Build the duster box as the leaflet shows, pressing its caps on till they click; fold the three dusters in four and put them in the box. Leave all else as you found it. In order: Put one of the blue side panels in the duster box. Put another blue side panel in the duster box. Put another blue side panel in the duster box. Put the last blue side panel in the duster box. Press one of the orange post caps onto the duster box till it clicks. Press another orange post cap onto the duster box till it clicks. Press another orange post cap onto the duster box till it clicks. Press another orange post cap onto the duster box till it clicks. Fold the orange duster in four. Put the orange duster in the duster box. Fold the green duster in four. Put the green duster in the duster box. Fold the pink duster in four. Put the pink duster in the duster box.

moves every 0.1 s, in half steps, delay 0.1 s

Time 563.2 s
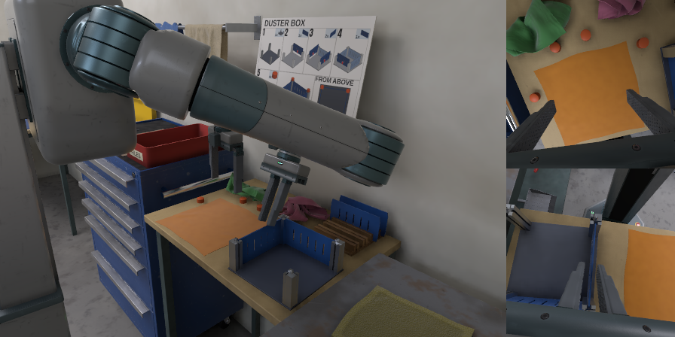C522 R510626465468591472435500576022e550556401 L479620513500600500557500418128e427549579

R545494506500544500500
R545496506500544500500
R545496506500544500500e506490467
R545496506500544500500
R546496507502544499500
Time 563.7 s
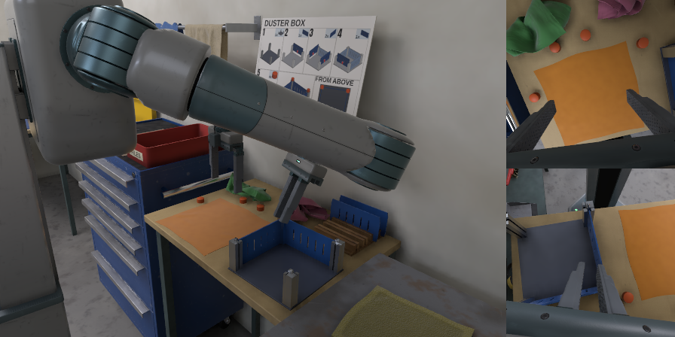C522 R520625466461590483461500592022e551555393 L479620512500600500557500418128e427549579

R548496506502546499500
R547496504500546500500
R547496504500544500500
R546496507500544500500
R548496506499544498500
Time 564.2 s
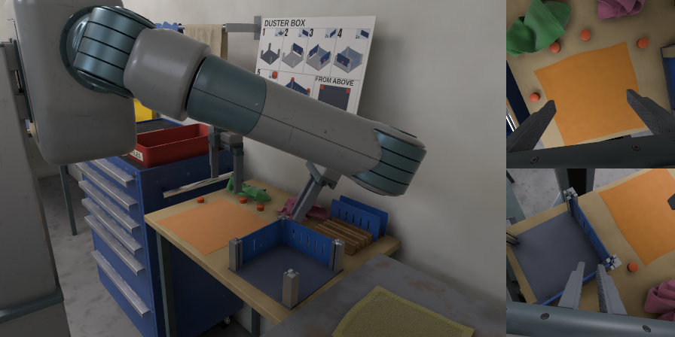C522 R530624468458590497493500600022e552553385 L479620512500600500558500418128e427549579

R548496506499544498500
R548496506502544499500
R548496506502544499500
R549494505502546499500
R551496507500546500500
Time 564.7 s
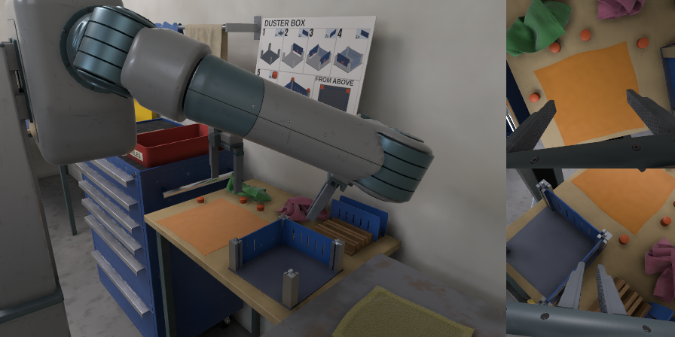C522 R541624469459591510525500597022e551553379 L479620512500600500557500418128e427549579

R551496507500544500500
R549496508500544500500e500492483
R551496507499544498500
R552496513499540498500
R556498522500534500500
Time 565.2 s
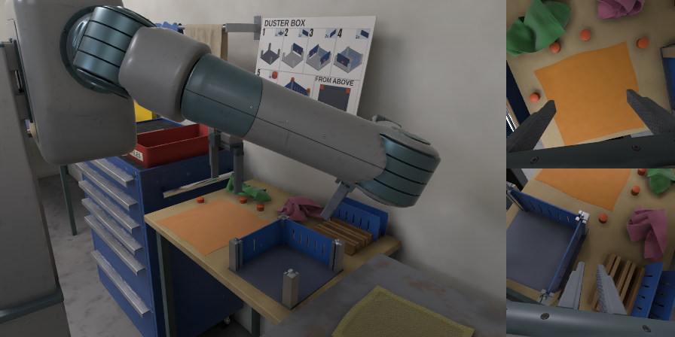C522 R552623470464591523555500584022e551552374 L479620512500600500557500418128e427549579

R559500537502526499500
R563502549502520499500
R566504557501516497500
R566504561499512498500
R563504561499510498500
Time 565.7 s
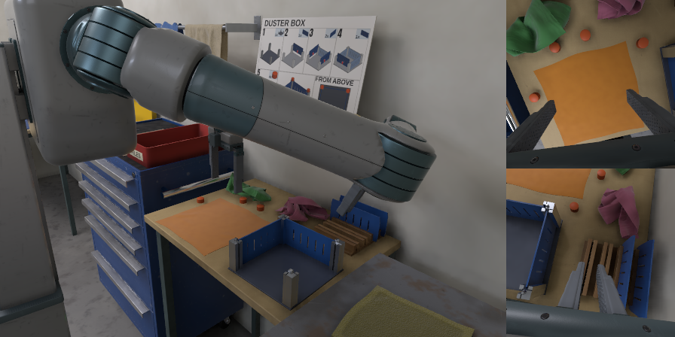C522 R565624478469591529570500572022e552552380 L479620512500600500558500418128e427549579

R558506557500510500500
R542514547
R525520536501506497500
R507526524
R495530518e493510529
